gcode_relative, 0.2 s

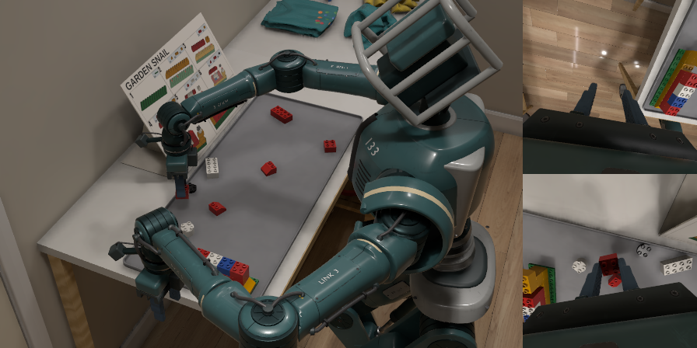R 575 -73 84, 0 0 -100, 28 -96 0, 30. L 461 316 141, 0 0 -100, -19 -98 -1, 46. Base. Camera 73 1073 1188, 19 -73 -65, -97 -25 -1

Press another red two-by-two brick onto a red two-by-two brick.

T1 G91 G1 X-23.3 Y38.8 Z19.4 A-0.2 B0.1 C-5.7 S18.5
